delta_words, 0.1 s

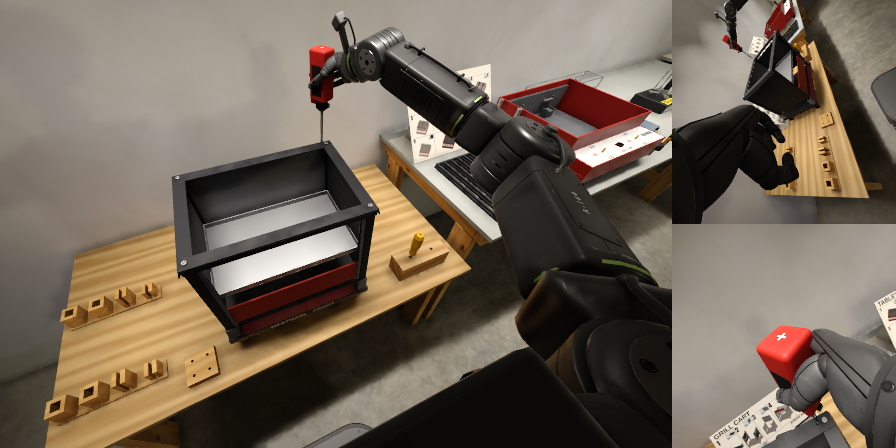R -54 262 672, -85 50 15, 23 10 97, 21, tips 1 20 102, 17 53 103, 4 53 103, -10 67 102, -25 65 91. L -572 366 -44, -12 98 13, -63 3 -77, 8, tips 14 -25 90, 14 -55 92, 5 -37 62, -8 -33 55, -18 -33 50. Base. Head -23 49. Camera 857, 0 75 66, 100 0 0

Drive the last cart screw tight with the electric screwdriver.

R down 1 near 1 tipnear 1 cw 1 tipright 1 close 15t515542480i500481492m500492496r500494499l502495500 L left 1 down 1 near 2 tipaway 0 open 1t500500500i500500500m500500500r500500500l500500500 B500500500
